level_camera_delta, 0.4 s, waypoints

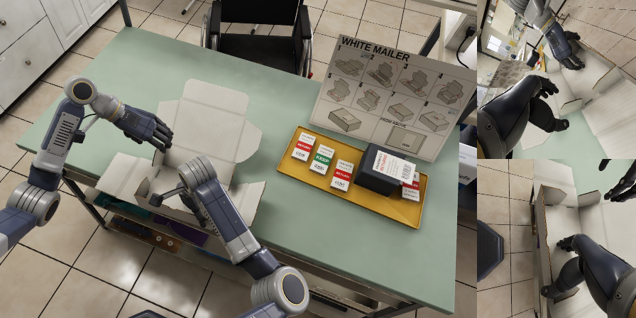R -87 863 376, 21 92 -32, -48 39 79, 96, tips 16 -8 122, 21 106 124, 4 106 126, -13 107 122, -28 103 103. L -215 787 545, 17 97 17, -93 10 36, 66, tips 15 -7 125, 21 -86 126, 4 -90 125, -12 -89 121, -28 -94 107. Base. Camera 1753, 3 84 54, 100 -4 0

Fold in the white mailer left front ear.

R502508497496500498500t499500500i500500500m500504500r500500500l500501500 L506519509500500500466t500483500i500516500m500520500r500520500l500520502 B500500500
